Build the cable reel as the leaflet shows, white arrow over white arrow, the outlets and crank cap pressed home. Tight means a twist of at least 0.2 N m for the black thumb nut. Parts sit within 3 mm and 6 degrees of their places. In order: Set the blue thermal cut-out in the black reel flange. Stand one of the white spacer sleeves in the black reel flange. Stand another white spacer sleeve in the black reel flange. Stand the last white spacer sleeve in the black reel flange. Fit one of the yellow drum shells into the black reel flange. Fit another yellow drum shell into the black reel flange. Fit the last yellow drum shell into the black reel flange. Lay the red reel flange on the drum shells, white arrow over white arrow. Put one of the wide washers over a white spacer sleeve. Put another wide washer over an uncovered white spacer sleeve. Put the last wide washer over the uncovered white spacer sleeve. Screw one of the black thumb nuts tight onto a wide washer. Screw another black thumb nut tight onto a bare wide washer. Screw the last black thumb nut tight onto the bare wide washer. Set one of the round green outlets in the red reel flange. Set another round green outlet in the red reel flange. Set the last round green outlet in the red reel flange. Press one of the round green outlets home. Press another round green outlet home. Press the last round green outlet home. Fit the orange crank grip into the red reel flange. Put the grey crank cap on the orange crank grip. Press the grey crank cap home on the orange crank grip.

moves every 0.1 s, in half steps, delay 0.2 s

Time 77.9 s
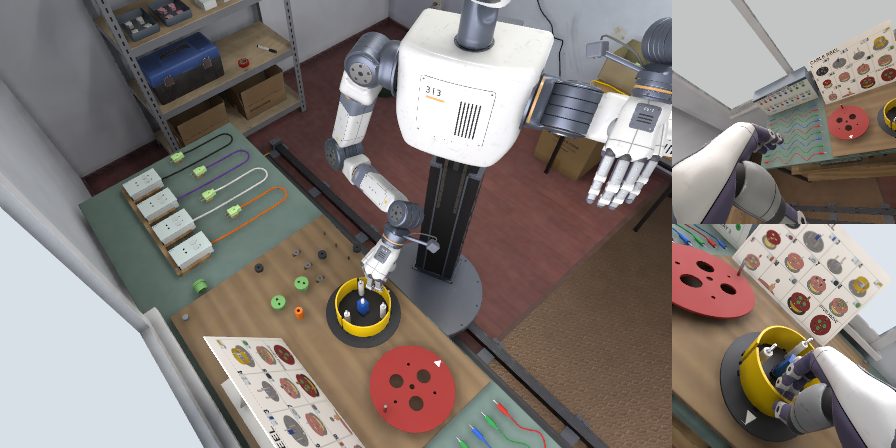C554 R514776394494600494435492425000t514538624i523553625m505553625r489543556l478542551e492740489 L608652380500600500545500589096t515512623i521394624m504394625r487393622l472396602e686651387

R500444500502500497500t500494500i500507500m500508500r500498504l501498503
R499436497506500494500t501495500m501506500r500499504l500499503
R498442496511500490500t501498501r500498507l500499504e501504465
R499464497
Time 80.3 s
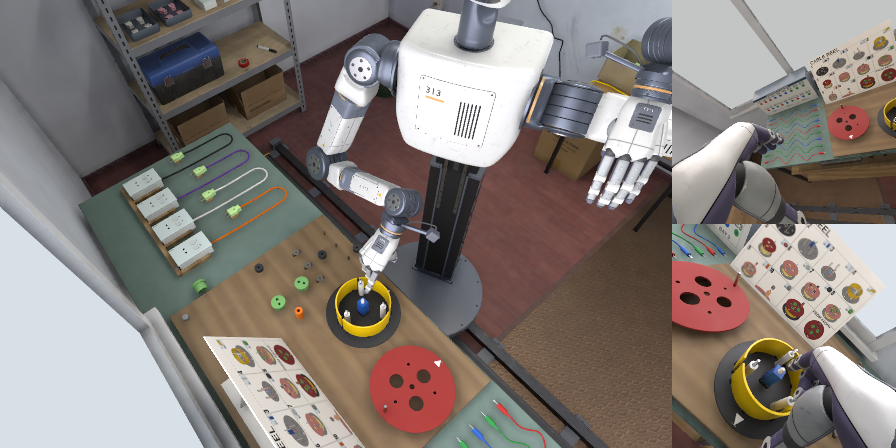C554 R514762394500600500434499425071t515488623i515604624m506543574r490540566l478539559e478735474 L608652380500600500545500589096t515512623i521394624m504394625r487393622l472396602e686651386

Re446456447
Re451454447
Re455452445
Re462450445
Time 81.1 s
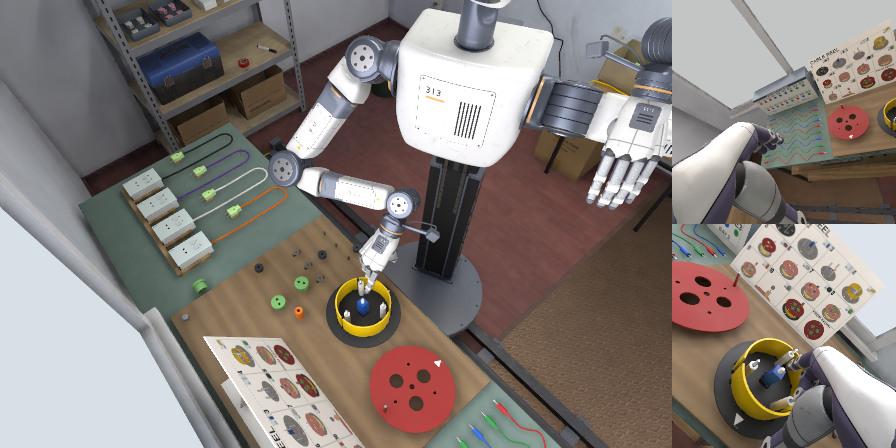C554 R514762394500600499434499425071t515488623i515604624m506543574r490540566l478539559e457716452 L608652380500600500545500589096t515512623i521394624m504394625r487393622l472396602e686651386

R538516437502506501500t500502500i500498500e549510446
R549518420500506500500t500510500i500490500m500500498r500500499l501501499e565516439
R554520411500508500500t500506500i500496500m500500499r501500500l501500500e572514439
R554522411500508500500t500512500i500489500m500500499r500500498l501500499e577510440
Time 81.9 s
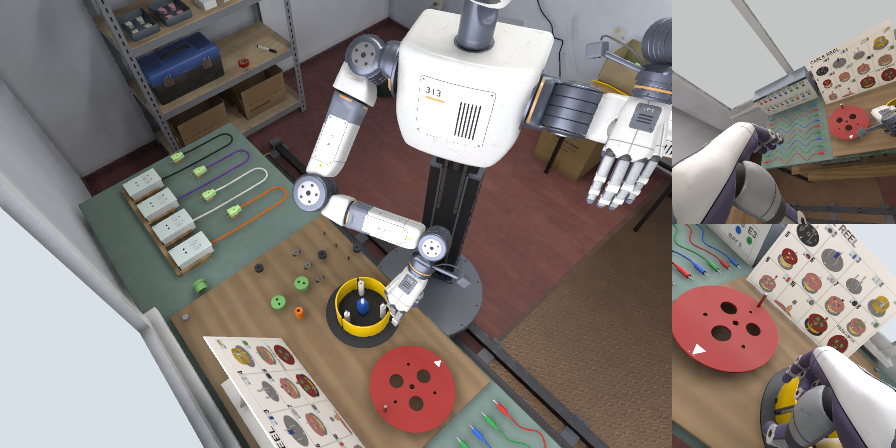C554 R530768368500600501428500430035t515513624i515582626m506543573r490540565l479539559e477715428 L608652380500600500545500589096t515512623i521394624m504394625r487393622l472396602e686651386

R553520413498508499500e597486453
R547524423499506502500
R532530447499504502500
R517530470
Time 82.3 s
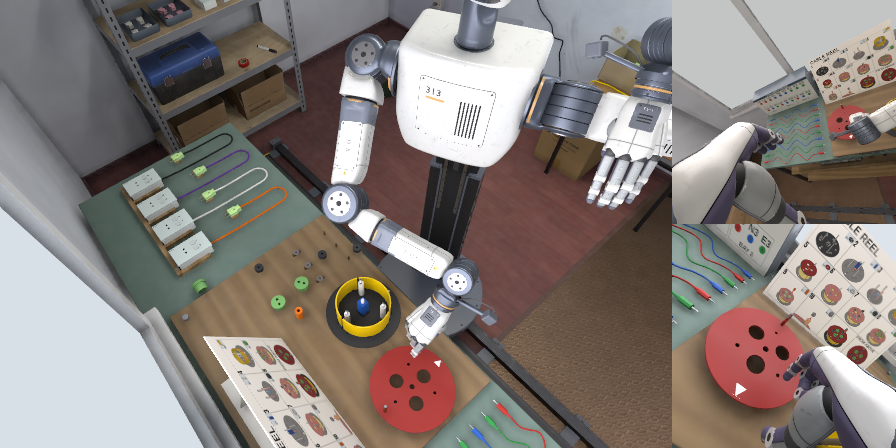C554 R542773349501600501424501435042t515508624i515586625m506543574r490540566l479539560e497713418 L608652380500600500545500589096t515512623i521394624m504394625r487393622l472396602e686651386

R504518490
R498506499498500499500
hold
R500500500
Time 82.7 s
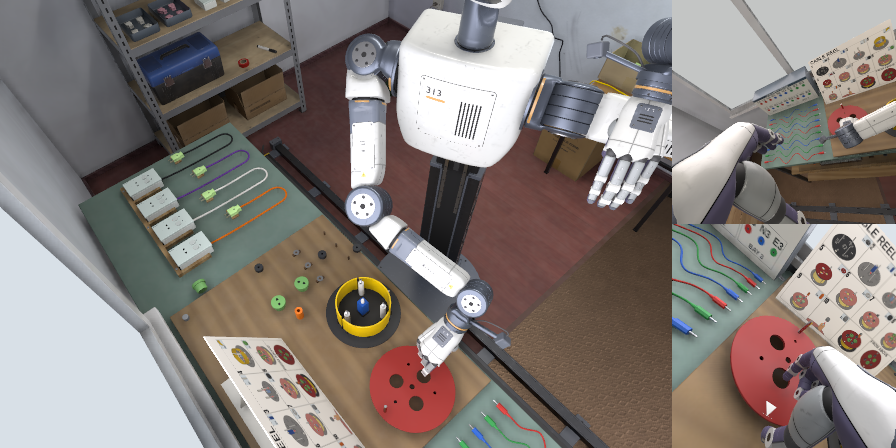C554 R546778341500600501423500436042t515508624i515586625m506543574r490540566l479539560e508712415 L608652380500600500545500589096t515512623i521394624m504394625r487393622l472396602e686651386

R503504499
R501512498e505496496
R498516499e503490492
R498510499e499484487
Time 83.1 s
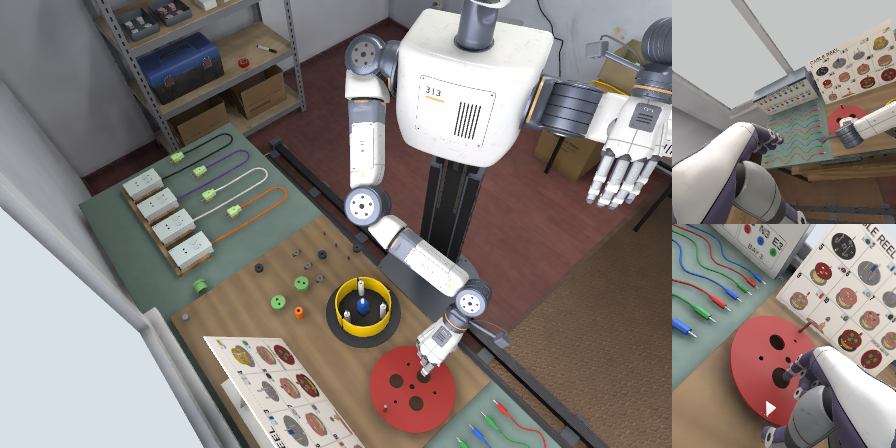C554 R546779341500600500423500437042t515508624i515586625m506543574r490540566l479539560e508712415 L608652380500600500545500589096t515512623i521394624m504394625r487393622l472396602e686651386

R498502499500502500500e495482485
R500502500t500506500i500495500e495482485
R500512500e502492494
R500520500t500505500i500495500e509500501
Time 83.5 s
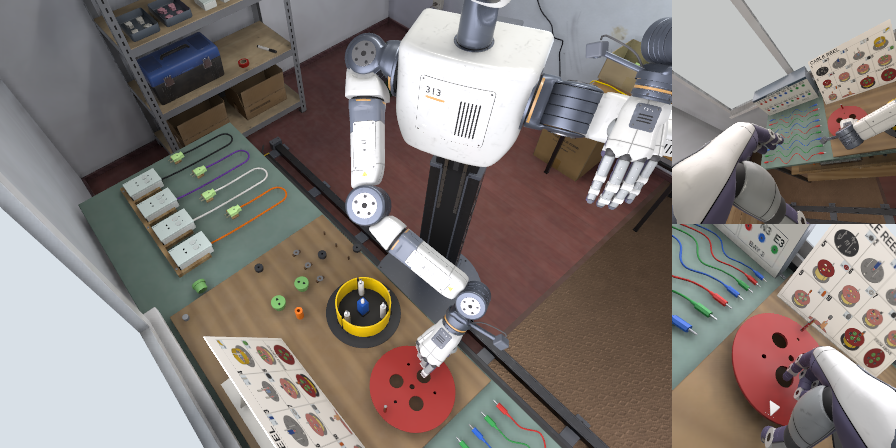C554 R546781341500600500422500437042t515508624i515586625m506543574r490540566l479539560e508709413 L608652380500600500545500589096t515512623i521394624m504394625r487393622l472396602e686651387

R500516500t500504500i500495500e507500500
Ri500495500e502494497
R500502500t500503500i500495500
Rt500504500i500495500
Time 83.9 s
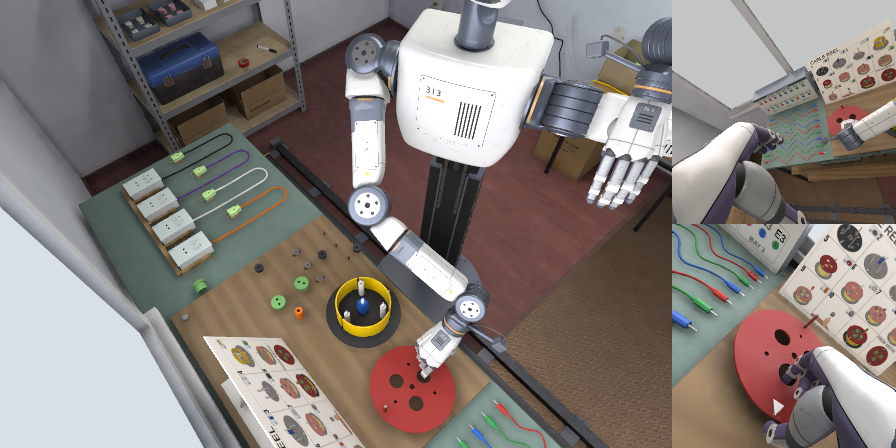C554 R546784341500600500422500437032t515514624i515579625m506543574r490540566l479539560e509708412 L608652380500600500545500589096t515512623i521394624m504394625r487393622l472396602e686651386

Rt500504500i500499500
Rt501506499i501493499r500500499l500500499
Rt501517497i502482496m500500497r500500497l500500497
Rt502527493i503471492l501500497
Rt502529492i503471491m500500497r500500497l501501497
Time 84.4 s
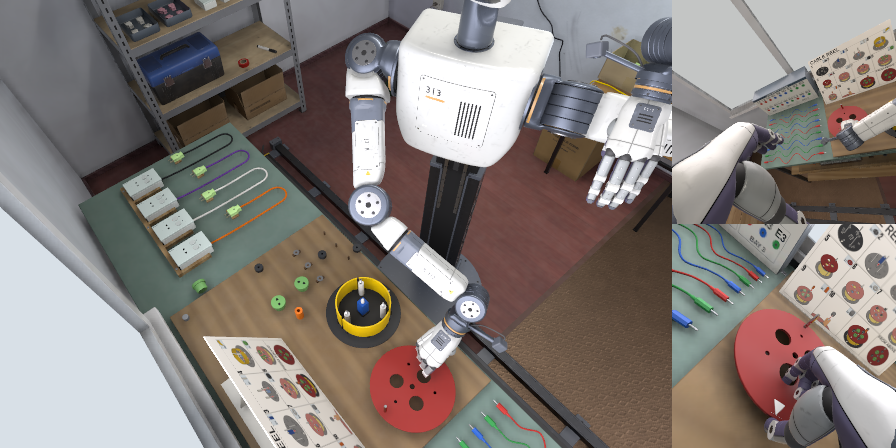C554 R546784341500600500422500437027t515517624i515575625m506543574r490540566l478539559e509708411 L608652380500600500545500589096t515512623i521394624m504394625r487393622l472396602e686651386

Rt503530492i504470491m500500497r500500497l501501497
Rt503530492m500500497r500500497
Rm500500497r500500497l500500498
Rm500500497r500500497l500500498
R500492500
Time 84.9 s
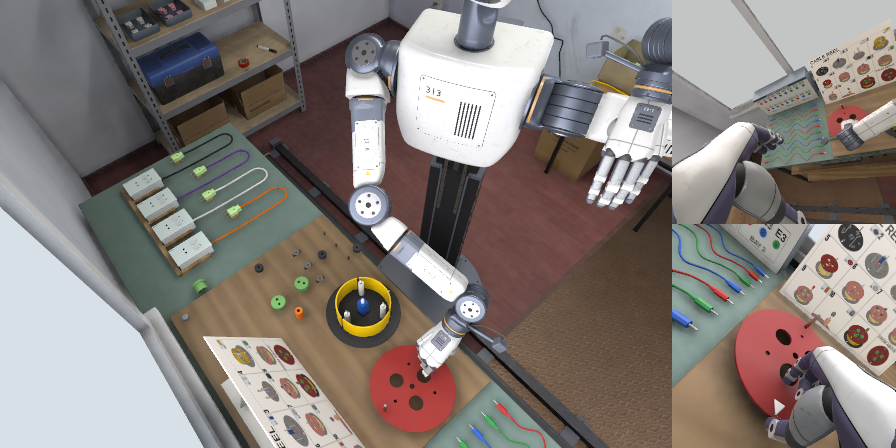C554 R546784341500600500422500437026t515518624i515574625m506544569r490540561l479540555e509708411 L608652380500600500545500589096t515512623i521394624m504394625r487393622l472396602e686651386

R500468500m500500497r500501498l500501498e481482488
R499438502e467470481
R495416508e454468483
R488408523m500501498r499501499l500501499e444472491
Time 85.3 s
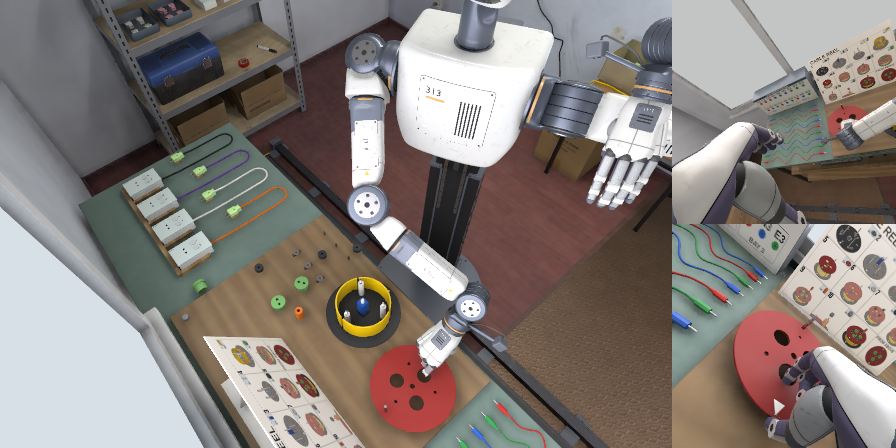C554 R546781341500600500422500437025t515518624i516574625m506544566r490540558l479540552e507706410 L608652380500600500545500589096t515512623i521394624m504394625r487393622l472396602e686651386

R474420548e428480501
R462442571e418492517
R452470586r500501499e417504530
R450488594e421510538
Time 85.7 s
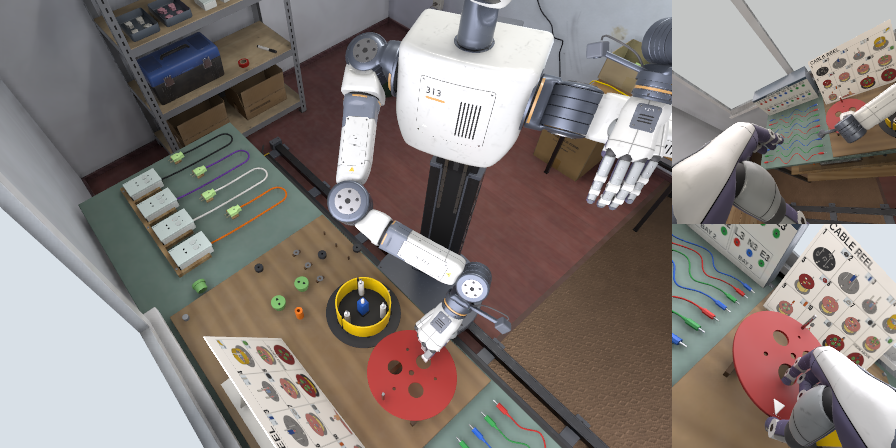C554 R544764346501600500422500437026t515518624i516574625m506544563r490542557l478542551e495701408 L608652380500600500545500589096t515512623i521394624m504394625r487393622l472396602e686651386

R449498595e425512542
R449500595e430512546
R450500596e431510548
R450500596e436506552
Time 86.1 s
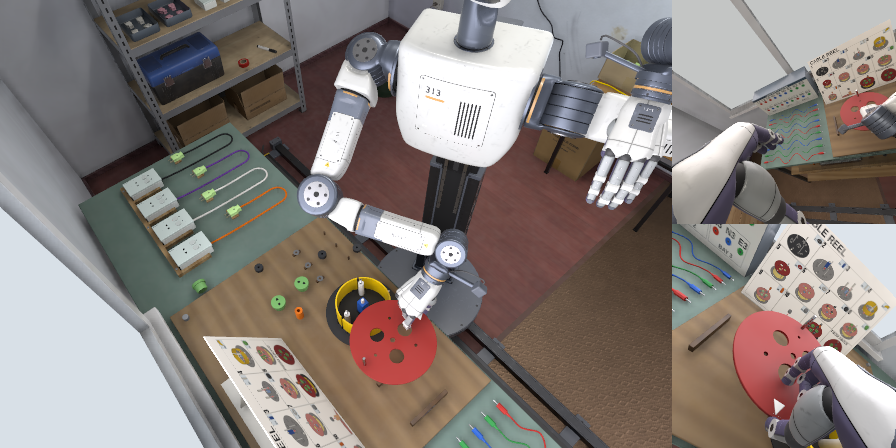C554 R533760365501600500422500437026t515518624i516574625m506545563r490542556l478542551e478702416 L608652380500600500545500589096t515512623i521394624m504394625r487393622l472396602e686651387

R450500594e439504554
R453504589e445502553
R467514562
R481522538
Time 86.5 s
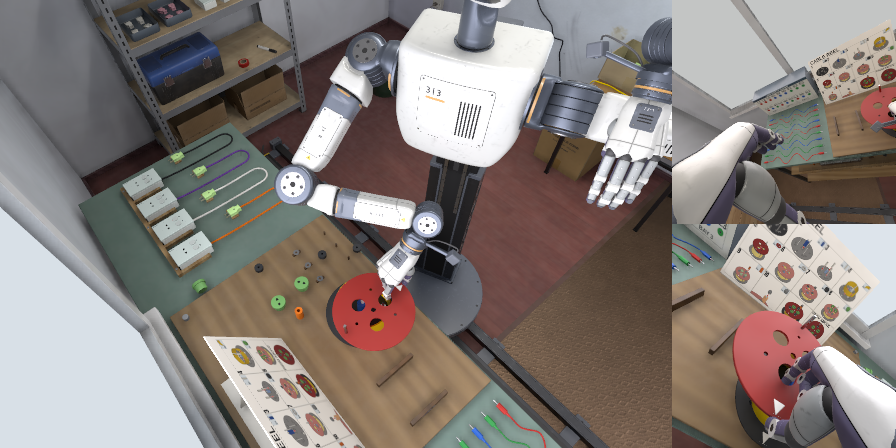C554 R523759385501600500422500437026t515518624i516574625m506545563r490542556l478542551e464703427 L608652380500600500545500589096t515512623i521394624m504394625r487393622l472396602e686651387

R493518515
hold
hold
hold
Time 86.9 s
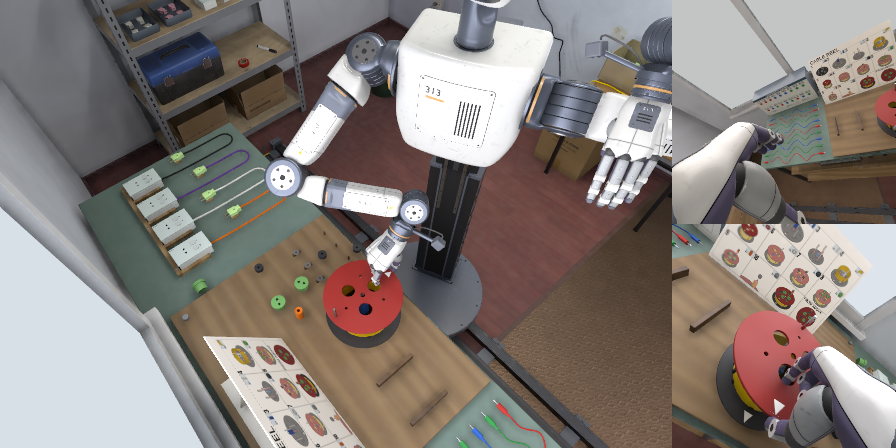C554 R518763395501600500422501437026t515518624i516574625m506545563r490542556l478542551e458705434 L608652380500600500545500589096t515512623i521394624m504394625r487393622l472396602e686651387

R500498500498500503500
R499500502494500506500
R499502502492500505500
R501506503493500503500
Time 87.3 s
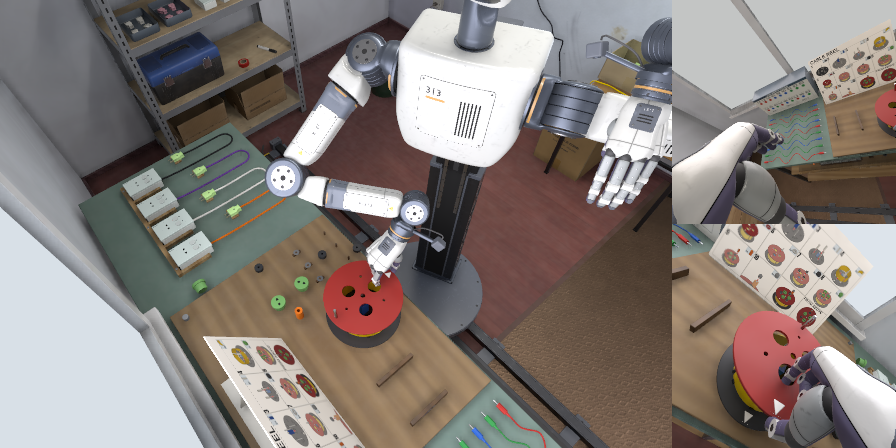C554 R518763394500600500422500437026t515518624i516574625m506545563r490542556l478542551e459705433 L608652380500600500545500589096t515512623i521394624m504394625r487393622l472396602e686651386

R499508502
R500510500
R500510500
R500510500
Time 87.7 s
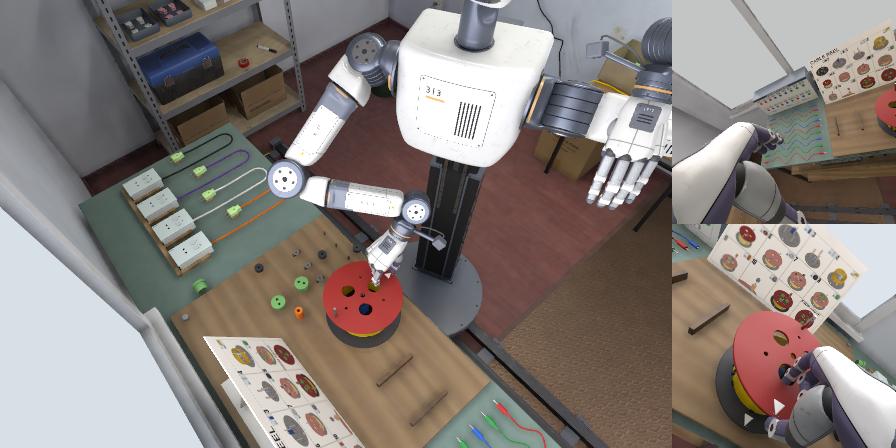C554 R518764394498600496422496437026t515518624i516574625m506545563r490542556l478542551e459706434 L608652380500600500545500589096t515512623i521394624m504394625r487393622l472396602e686651386

R500510500
R500510500
R500510500t504530492
R500510500
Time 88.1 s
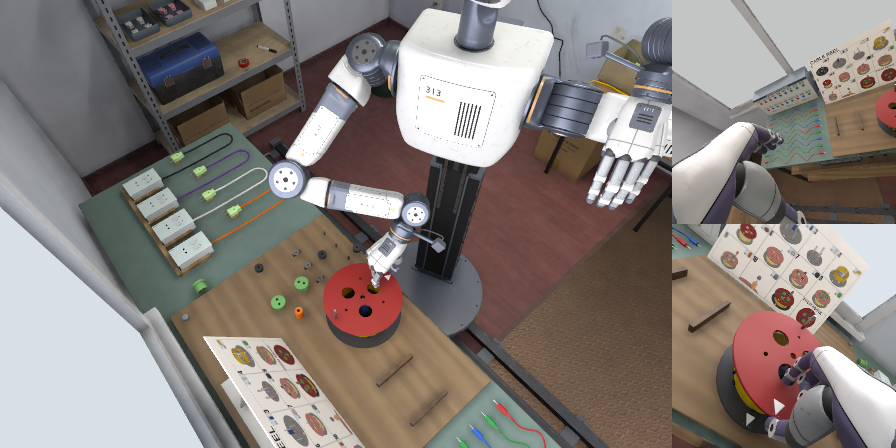C554 R517767394498600496422496437026t515518624i516574625m506545563r490542556l478542551e459707434 L608652380500600500545500589096t515512623i521394624m504394625r487393622l472396602e686651386

R500510500
R500510500e502500497
R500510500e502500497
R500510500e503502499
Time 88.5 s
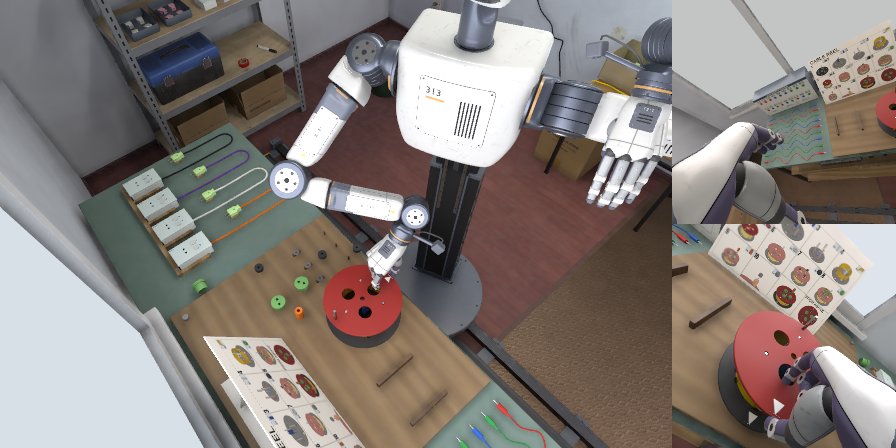C554 R517769394498600496422496437026t516518624i516574625m506545563r490542556l478542551e460708435 L608652380500600500545500589096t515512623i521394624m504394625r487393622l472396602e686651387

R500510500e502504501
R500510500e503504499
R500508500e503502499
R502506501
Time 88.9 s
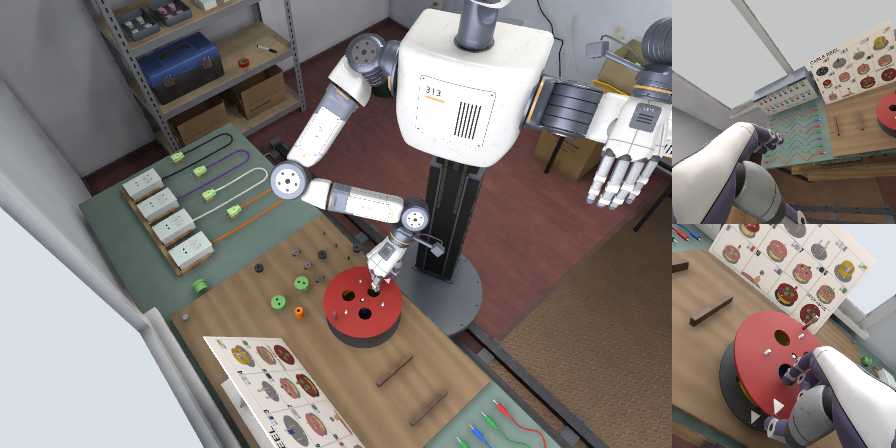C554 R517771394498600496422496437026t516518624i516574625m506545563r490542556l478542551e460708435 L608652380500600500545500589096t515512623i521394624m504394625r487393622l472396602e686651386

hold
hold
hold
Re500506507
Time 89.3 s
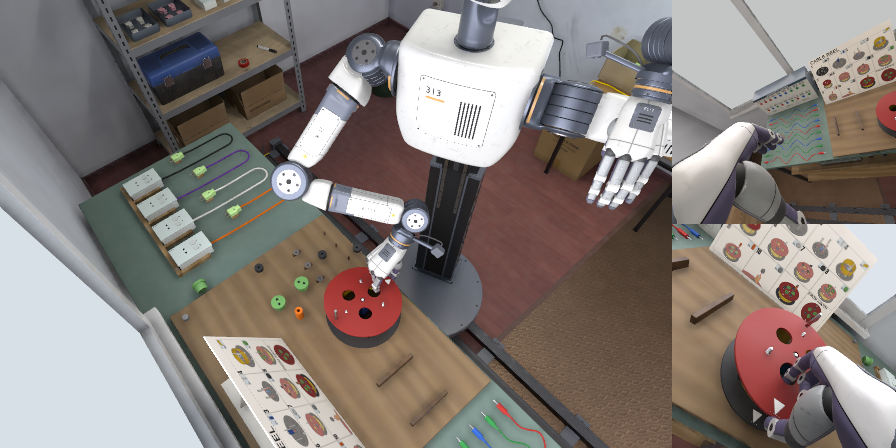C554 R518773394498600496422496437025t516519624i516573625m506545563r490542556l478542551e461708435 L608652380500600500545500589096t515512623i521394624m504394625r487393622l472396602e686651386

Re504528531
Re508550555
Re515558566
Rt502530490i502480493e521556568
